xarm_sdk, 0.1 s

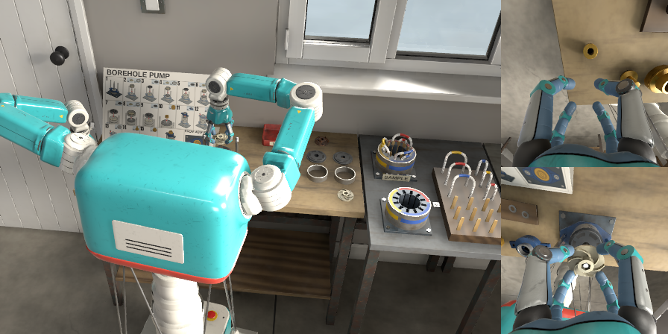R 420 -24 177, 1 1 -100, -49 -87 -2, 50, tips 0 -29 123, 32 0 123, 0 34 122, -31 0 123. L 287 418 60, -1 0 -100, 79 -62 0, 42, tips 0 28 123, 27 0 123, 0 -28 123, -27 0 123. Camera -933 -469 1247, 74 18 -65, 25 -97 2
right.set_servo_cartesian([420.1, -24.2, 177.4, -179.1, 0.1, -29.3])
right.set_gripper_position(335)
right.move_thumb(0.0, -29.0, 122.5)
right.move_index(31.9, 0.0, 122.7)
right.move_middle(0.0, 34.1, 122.5)
right.move_ring(-30.8, 0.0, 122.8)
left.set_servo_cartesian([287.1, 417.8, 59.9, -179.8, 0.4, 51.8])
left.set_gripper_position(284)
left.move_thumb(0.0, 28.0, 123.0)
left.move_index(27.3, 0.0, 123.3)
left.move_middle(0.0, -27.5, 123.3)
left.move_ring(-27.3, 0.0, 123.3)

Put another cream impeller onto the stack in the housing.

right.set_servo_cartesian([420.9, -24.3, 149.2, -179.1, 0.1, -29.3])
right.set_gripper_position(233)
right.move_thumb(0.0, -20.0, 119.5)
right.move_index(15.9, -3.0, 117.7)
right.move_middle(0.0, 22.0, 119.5)
right.move_ring(-14.8, -3.0, 117.8)
left.set_servo_cartesian([287.2, 417.9, 59.8, -179.8, 0.4, 51.8])
left.set_gripper_position(286)
left.move_thumb(0.0, 27.7, 122.3)
left.move_index(27.7, 0.0, 123.4)
left.move_middle(0.0, -27.9, 123.4)
left.move_ring(-27.7, 0.0, 123.4)
